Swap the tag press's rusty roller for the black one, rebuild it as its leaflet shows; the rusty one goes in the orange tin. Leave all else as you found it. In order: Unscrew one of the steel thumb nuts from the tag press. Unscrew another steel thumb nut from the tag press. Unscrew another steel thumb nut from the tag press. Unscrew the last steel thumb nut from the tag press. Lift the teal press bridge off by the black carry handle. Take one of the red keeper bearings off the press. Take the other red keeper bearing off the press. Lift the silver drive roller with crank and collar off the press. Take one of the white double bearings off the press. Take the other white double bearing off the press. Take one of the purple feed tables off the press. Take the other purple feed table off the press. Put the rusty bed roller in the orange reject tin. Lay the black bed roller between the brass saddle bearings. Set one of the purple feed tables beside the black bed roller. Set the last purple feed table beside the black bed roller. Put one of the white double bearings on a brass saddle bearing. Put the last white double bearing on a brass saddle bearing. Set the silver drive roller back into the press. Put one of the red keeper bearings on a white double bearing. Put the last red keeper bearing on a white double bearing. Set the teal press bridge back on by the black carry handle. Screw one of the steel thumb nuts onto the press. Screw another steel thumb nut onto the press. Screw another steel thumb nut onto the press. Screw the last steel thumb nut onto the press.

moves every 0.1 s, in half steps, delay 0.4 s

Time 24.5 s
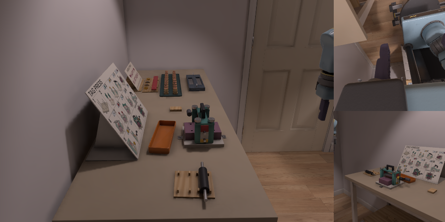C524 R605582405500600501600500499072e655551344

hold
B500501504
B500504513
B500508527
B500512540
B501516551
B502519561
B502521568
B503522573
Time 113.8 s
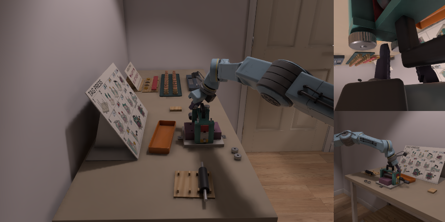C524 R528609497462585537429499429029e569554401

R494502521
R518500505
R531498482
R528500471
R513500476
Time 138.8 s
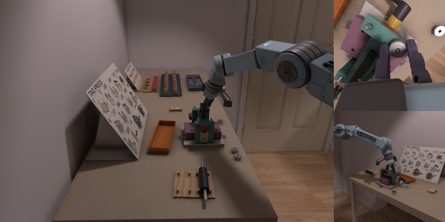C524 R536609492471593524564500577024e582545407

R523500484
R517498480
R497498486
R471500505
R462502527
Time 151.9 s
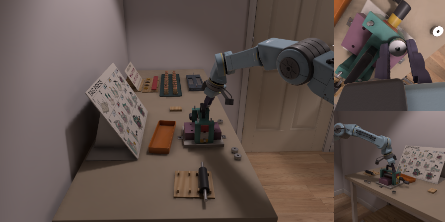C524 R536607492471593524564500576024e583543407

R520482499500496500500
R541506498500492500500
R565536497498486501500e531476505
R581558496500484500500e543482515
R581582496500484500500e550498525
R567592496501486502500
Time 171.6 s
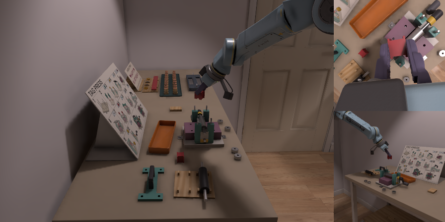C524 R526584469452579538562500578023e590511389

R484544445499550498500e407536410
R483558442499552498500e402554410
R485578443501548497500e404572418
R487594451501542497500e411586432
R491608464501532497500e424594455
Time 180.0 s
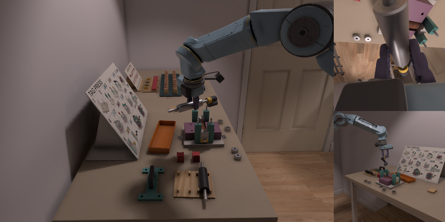C524 R521592450510596526456481588027e570520381

R496588487504512498500
R497568495502504499500
R499552498
R500530500
R501518497
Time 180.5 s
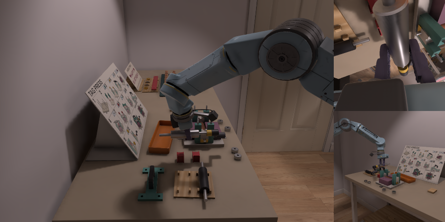C524 R516615437520594526498474596027e557530374

hold
hold
R500500500
hold
R500496500500500500500
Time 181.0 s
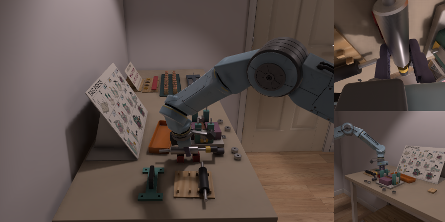C524 R515628436521594526500473596027e554538375

hold
hold
hold
R500500500500500500510
R500500500500500500509
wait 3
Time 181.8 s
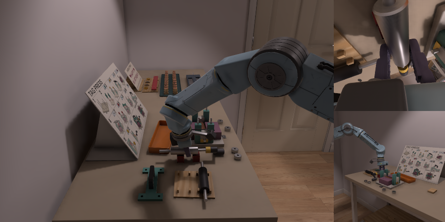C524 R515628436521594526500473596027e554537375

hold
R500502496
R501500493
R501492493
R499480494
R498470492
R500460491500500500497
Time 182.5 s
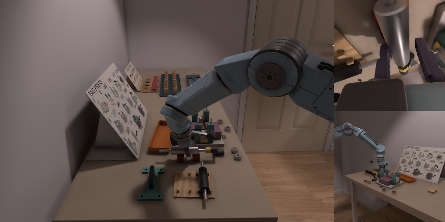C524 R515628436521594526500473596036e554537375

R510440502496500502500
R520420517492498506500
R533418540486498511500
R541426560480498514500
R546446576477498518500
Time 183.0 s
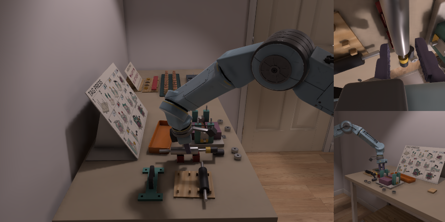C524 R515624434521594526500473596036e555533373

R547470577477498518500
R542506568480498514500
R535540558484498512500
R523570538489500510500
R514582520494500505500
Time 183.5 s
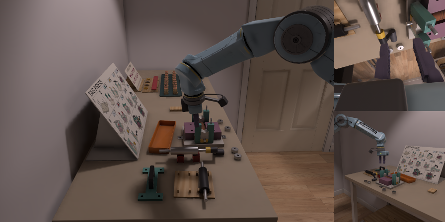C524 R524603446510599513501487599033e570523384

R505570506
R502548504
R500524504
R499512507
hold
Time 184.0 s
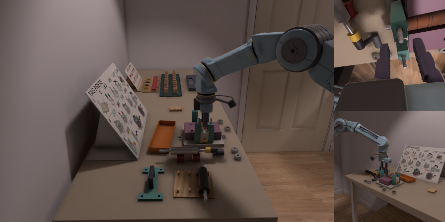C524 R532615459500600500500500600033e578534399

hold
hold
R500500500500502500467
hold
R500500500500500500500
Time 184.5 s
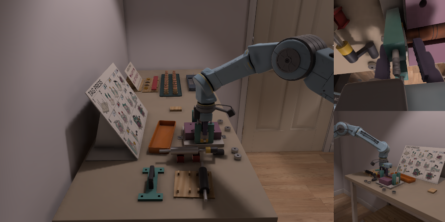C524 R532622460500600500500500600033e577539401

hold
hold
hold
hold
hold
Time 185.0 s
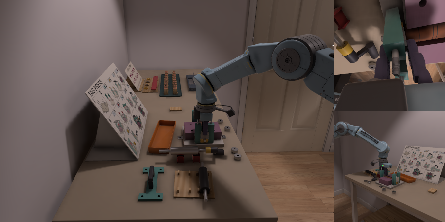C524 R532622460500600500500500600024e577539401

R500480500
R500462500
R500448500
R500446500
R500442500
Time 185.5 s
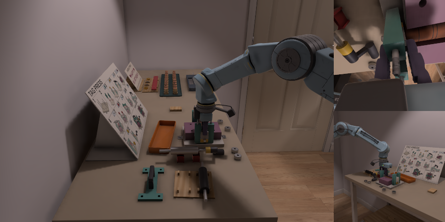C524 R532622460500600500500500600024e577539401

R500440500500502500500
R501432497500514500500
R504430489500532500500
R507442479499560498500
R512466470499586498500
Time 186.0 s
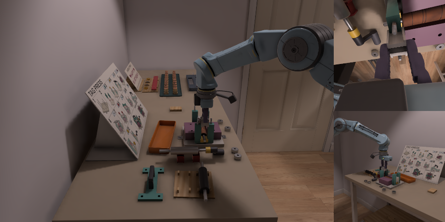C524 R532607460500600500501500600024e578532398

R512490465499598498500
R513504463499602498500
R514518464499602498500e477478458
R514524464499602498500
R513532463499606498500
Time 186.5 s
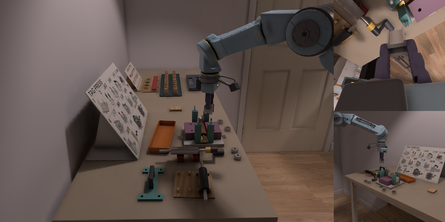C524 R535593455500600500552500586024e579522391

R514536464499604498500
R516542463499608498500
R513546463499608498500
R513552463499606498500
R515556462501608497500
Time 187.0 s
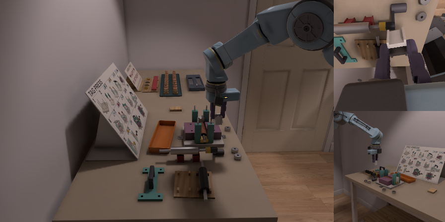C524 R538599445500600500600500504023e574516380

R516562463501608497500
R516570463499606498500e448540466
R513570471499586498500
R509566478500562500500
R505552488500534500500
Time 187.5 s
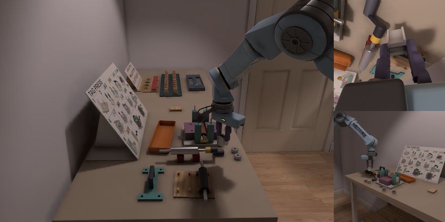C524 R542613435500600500556500417023e564518370

R502536495500512500500
R499518498
hold
hold
R500500500
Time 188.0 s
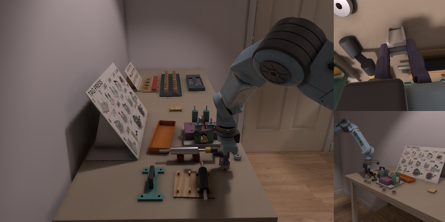C524 R545630429500600500500500400023e553529365

hold
hold
hold
R500500500500500500510
R500500500500500500509
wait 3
